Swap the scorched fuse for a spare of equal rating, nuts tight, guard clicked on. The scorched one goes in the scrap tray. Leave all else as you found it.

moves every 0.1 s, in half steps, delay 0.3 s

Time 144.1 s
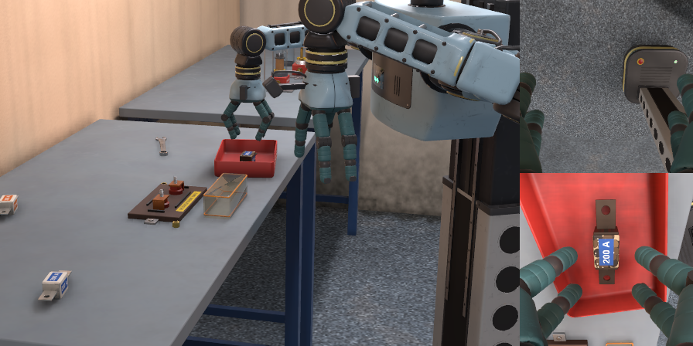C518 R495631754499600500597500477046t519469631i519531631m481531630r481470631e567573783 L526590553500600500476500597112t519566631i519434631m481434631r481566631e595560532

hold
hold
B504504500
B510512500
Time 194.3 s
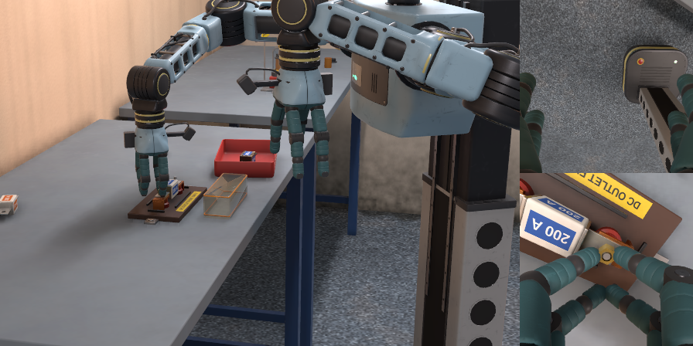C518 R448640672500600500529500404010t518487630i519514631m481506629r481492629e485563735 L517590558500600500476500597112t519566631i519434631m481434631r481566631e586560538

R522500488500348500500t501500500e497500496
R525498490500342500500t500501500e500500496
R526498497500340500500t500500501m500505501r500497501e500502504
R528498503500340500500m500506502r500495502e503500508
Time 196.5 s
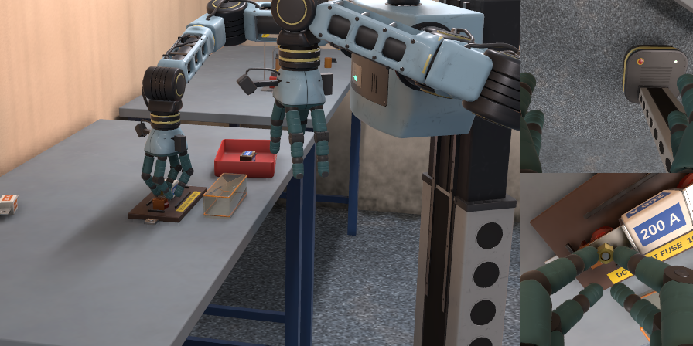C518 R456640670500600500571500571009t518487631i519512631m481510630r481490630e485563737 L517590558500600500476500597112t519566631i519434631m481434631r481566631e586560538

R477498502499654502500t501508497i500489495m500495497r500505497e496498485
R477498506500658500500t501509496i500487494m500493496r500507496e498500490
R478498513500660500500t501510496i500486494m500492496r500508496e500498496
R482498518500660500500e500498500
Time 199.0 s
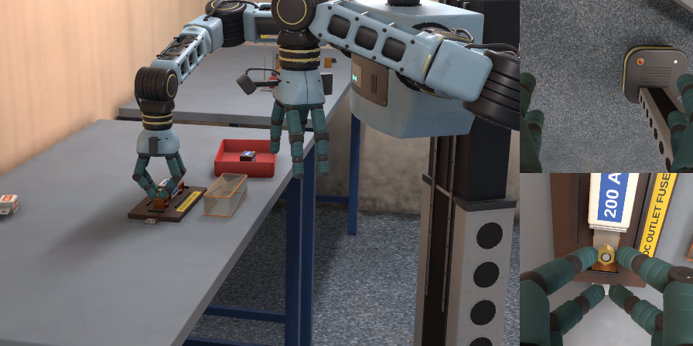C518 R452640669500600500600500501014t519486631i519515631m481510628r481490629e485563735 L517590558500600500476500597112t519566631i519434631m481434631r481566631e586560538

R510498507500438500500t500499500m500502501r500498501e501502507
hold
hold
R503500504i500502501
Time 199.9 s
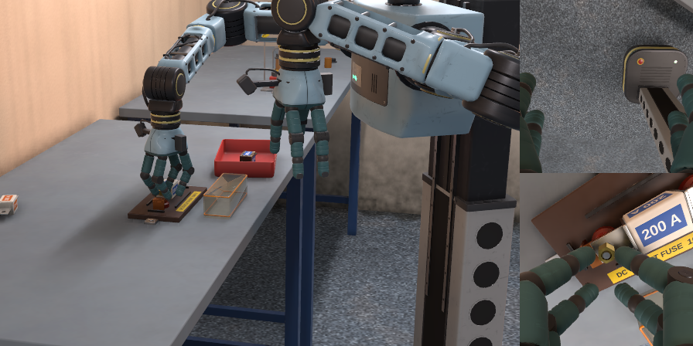C518 R456640670500600500567500574015t519484631i519515631m481515631r481485631e485563737 L517590558500600500476500597112t519566631i519434631m481434631r481566631e586560538

R498500499500532500500t500504499i500494498m500495498r500506498
R495500497500556500500t500508497i500488495m500489495r500511495
R489500495500590500500t500510495i500485493m500486493r500514493e496500487
R483500494500620500500m500490495r500510495e495498484
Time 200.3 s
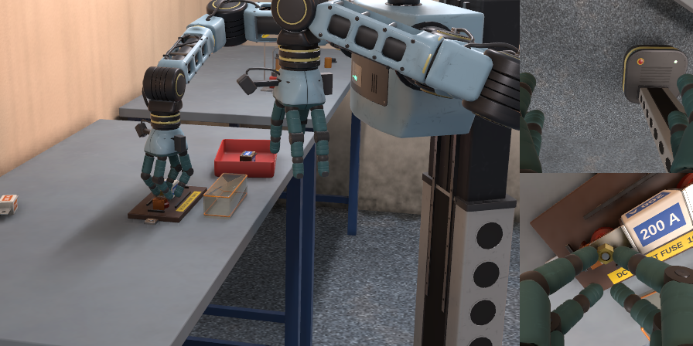C518 R456640670500600500570500571011t518486631i519513631m481511631r481489631e485563737 L517590558500600500476500597112t519566631i519434631m481434631r481566631e586560538

R479498496500642500500t500511496i500485493m500490495r500510495e498496481
R477498502500652500500m500490496e497500487
R477498506500658500500e498500490
R478498513499660502500e498500495
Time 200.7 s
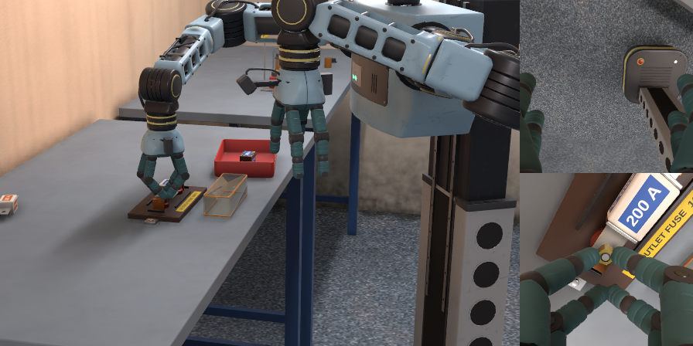C518 R454641669500600500596500528008t518487630i519511630m481506628r481495628e485564736 L517590558500600500476500597112t519566631i519434631m481434631r481566631e586560538

R482498518499660502500e501496503
R485498521500660500500e503496508
R490498520500634500500e503498508
R495498515500586500500e502498505
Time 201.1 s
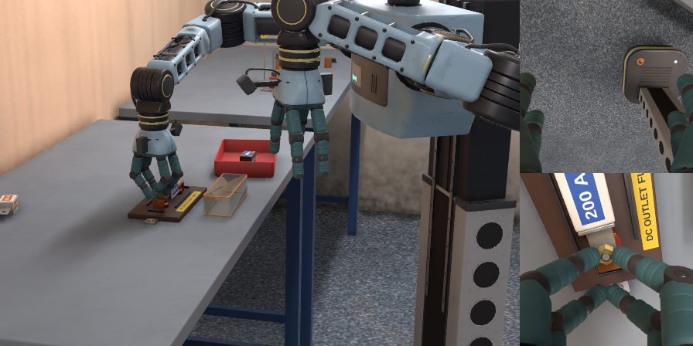C518 R450641669500600500583500444008t518488630i519512630m481506629r481494629e485563734 L517590558500600500476500597112t519566631i519434631m481434631r481566631e586560538

hold
hold
hold
hold
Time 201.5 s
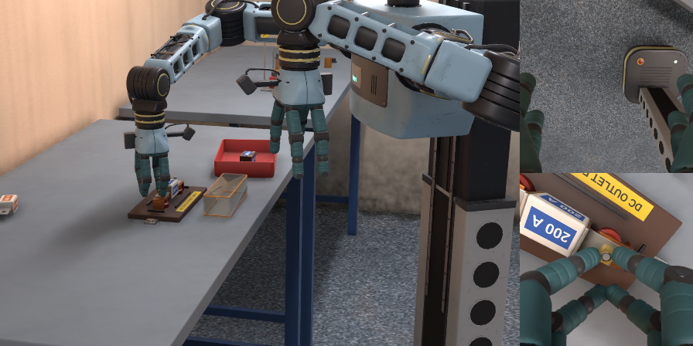C518 R448641672500600500529500404008t518488630i519512631m481506629r481494629e485563735 L517590558500600500476500597112t519566631i519434631m481434631r481566631e586560538

R502498501500498500500t500507497i499488495m500493496r500507496
R502498501500490500500t500502499i500496499m500497499r500503499
R504498496500456500500t500499500i500501500m500501500r500499500
R507498490500418500500t500497500i500503500m500503500r500497500
R513500487500382500500t500497500m500503500r500497500e498504490
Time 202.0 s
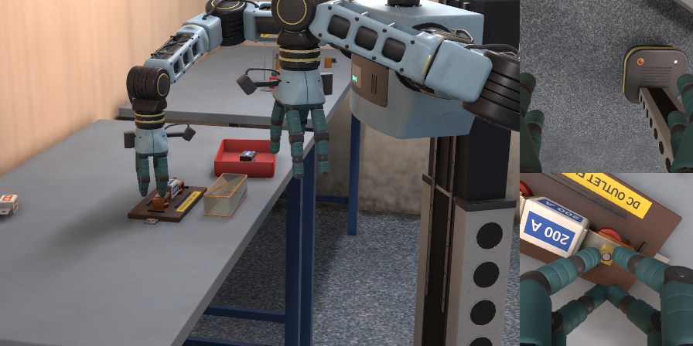C518 R448641672500600500526500403008t518488630i519512631m481506629r481494629e485563735 L517590558500600500476500597112t519566631i519434631m481434631r481566631e586560538

R517500484500358500500e498502490
R522500488500346500500i500501500e498502495
R524500492500342500500t500501500
R526498497500342500500t500501500m500504501r500497501e501502507
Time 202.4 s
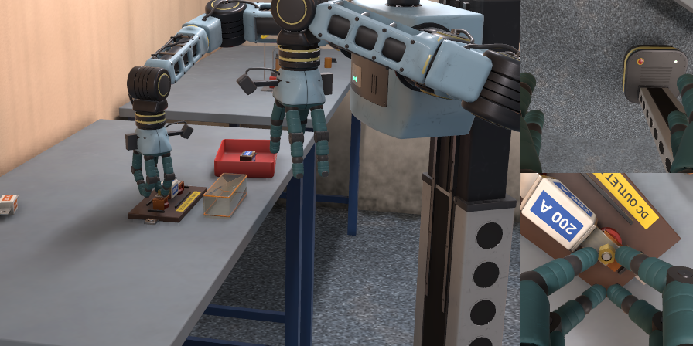C518 R448641670500600500559500419014t518485630i519515631m481508629r481492629e485563734 L517590559500600500476500597112t519566631i519434631m481434631r481566631e586560538

R528498503500340500500t500499500m500505501r500495501e504500511
R525498508500340500500m500505501r500494501e504496513
R523500512500348500500m500504501r500496501e504498515
R517500511500390500500r500497501
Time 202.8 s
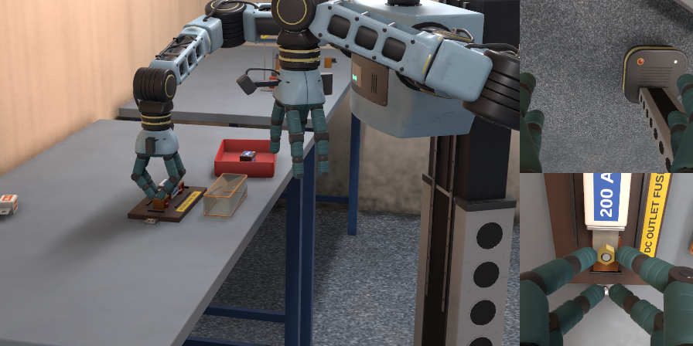C518 R452641669500600500600500492015t518485631i519516631m481510629r481490629e485564734 L517590558500600500476500597112t519566631i519434631m481434631r481566631e586560538

R510500507500438500500m500502501
hold
Ri500502500
hold
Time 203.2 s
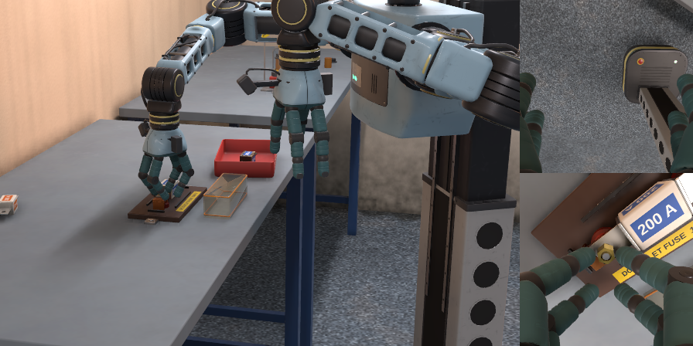C518 R455641669500600500574500568015t518484631i519515631m481515630r481485630e485563737 L517590558500600500476500597112t519566631i519434631m481434631r481566631e586560538

Ri500503501
Rt500504500i500498501m500495500r500504500
hold
R500498504498504499500i500502500r500504500
R501498503498512499500i500502500m500497500r500503500
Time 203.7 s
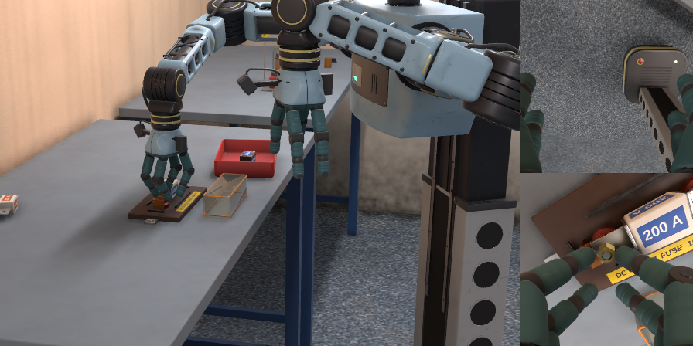C518 R456641670500600500566500575015t518484631i519515630m481516631r481484631e485563737 L517590558500600500476500597112t519566631i519434631m481434631r481566631e586560538

R497500501498534499500t500503499i500494498m500495498r500504498
R495500497500562500500t500507497i500488496m500490495r500510496
R489500495500594500500t500510496i500484494m500486493r500513494e496502487
R483498494500624500500t501508497i500488495m500492496r500509496e497500483
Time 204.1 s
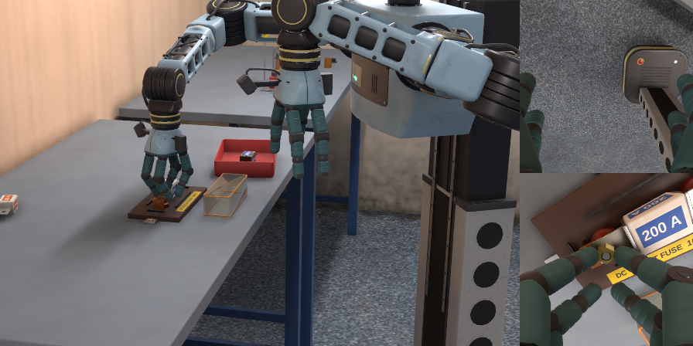C518 R456640670500600500567500574011t518487631i519514630m481511631r481488631e485563737 L517590558500600500476500597112t519566631i519434631m481434631r481566631e586560538

R479498496500644500500t501507497i500490496m500495498r500505498e497496483
R478498500500654500500t501508497i500489495m500494497r500506497e496498485
R477498506500658500500t500509496i500487494m500492496r500508496e498498490
R478498513500660500500i500486494r500509496e498500495
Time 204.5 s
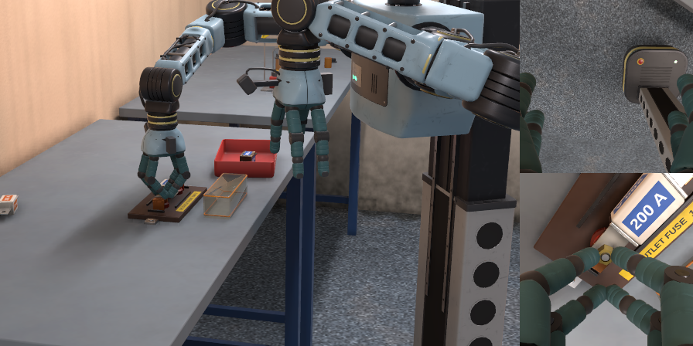C518 R454641669500600500593500537008t518487630i519512630m481506628r481494629e485564736 L517590558500600500476500597112t519566631i519434631m481434631r481566631e586560538

R480498517500660500500e500500500
R485498521500660500500e502498505
R490498520500632500500e500500504
R495498515500586500500e501496503
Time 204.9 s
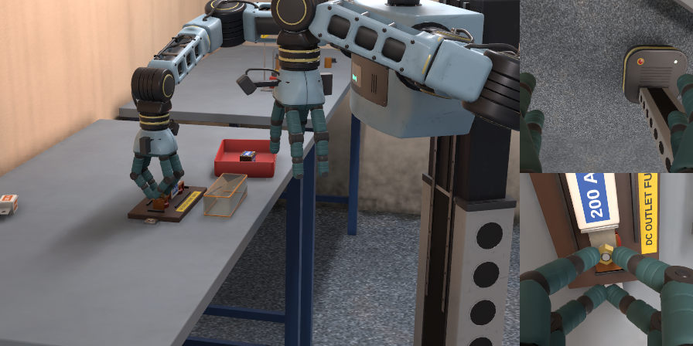C518 R450641669500600500588499453008t518488630i519512630m481506628r481494628e485563734 L517590558500600500476500597112t519566631i519434631m481434631r481566631e586560538

Re500496500
R500498504
hold
Rt500505498i500490496m500496498r500504498
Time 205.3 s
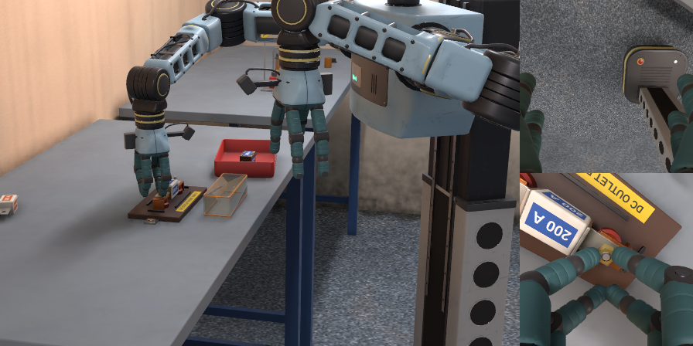C518 R448641672500600500532499405008t518488630i519512630m481506628r481494629e485563735 L517590558500600500476500597112t519566631i519434631m481434631r481566631e586560538

Rt500503499i500494498m500499499r500501499
R501498503500498500500t500501500i500498500m500499500r500501500
R502498501502490501500t500499500i500501500m500501500r500499500
R504498496502456501500t500498500i500502500m500502500r500498500
R507500490500418500500
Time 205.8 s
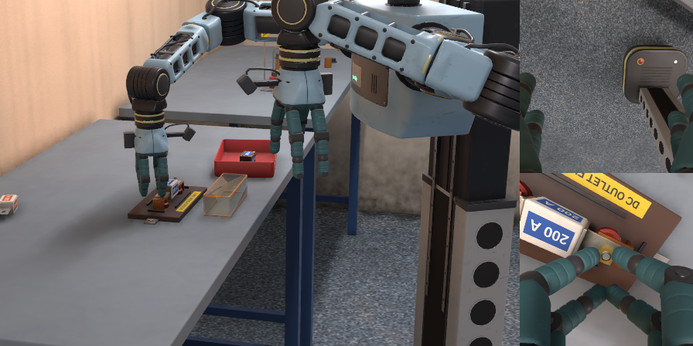C518 R448641672500600500526499403009t518488630i519512630m481506628r481493629e485562735 L517590558500600500476500597112t519566631i519434631m481434631r481566631e586560538

R513500487500382500500
R518500487500358500500t500501500e498506495
R522498488500346500500t500501500e502500496
R524500492500342500500i500500499e499500497
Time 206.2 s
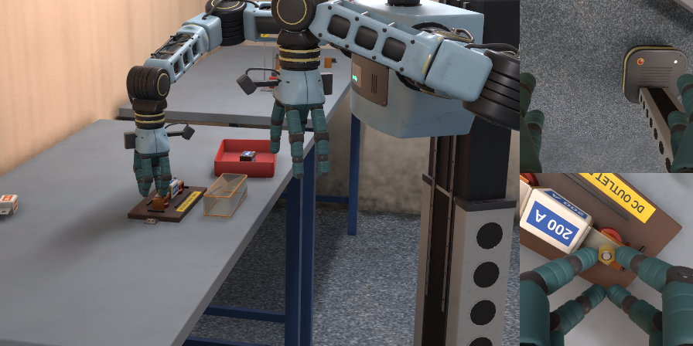C518 R448641671500600500544500410013t518486630i519515631m481508629r481492629e485563735 L517590559500600500476500597112t519566631i519434631m481434631r481566631e586560538

R527500496500342500500e502500505
R526498502500340500500e502502510
R525498508500340500500e504502515
R523498512500348500500e504500515
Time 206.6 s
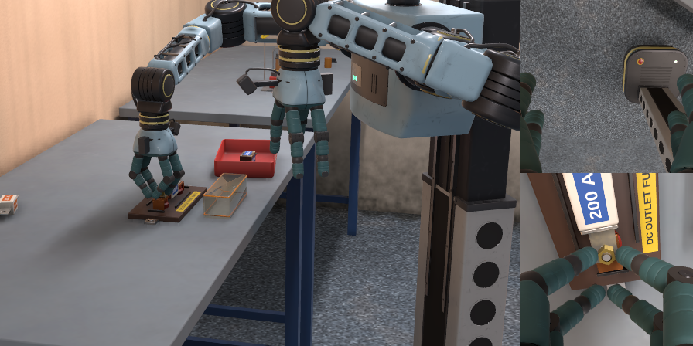C518 R451641669500600500596500470013t518486630i519515631m481508628r481491629e485563734 L517590559500600500476500597112t519566631i519434631m481434631r481566631e586560538

R519500512500390500500t500500499i500499500e503500513
R512500508500438500500e502500505
hold
hold
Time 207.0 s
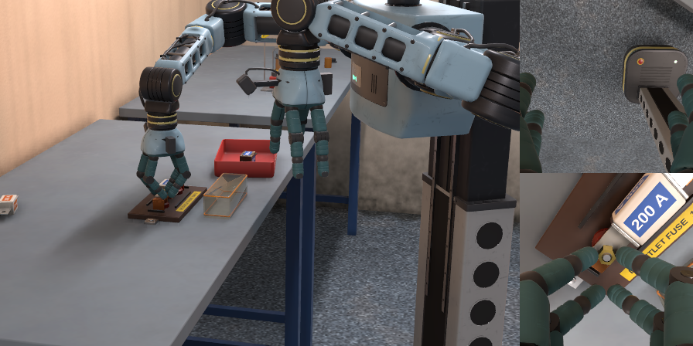C518 R454641669500600500584500555014t518486631i519515630m481508628r481491629e485563736 L517590559500600500476500597112t519566631i519434631m481434631r481566631e586560538

Ri500501501
hold
Rt500502501i500503501m500502502r500499502
R501500503498500499500
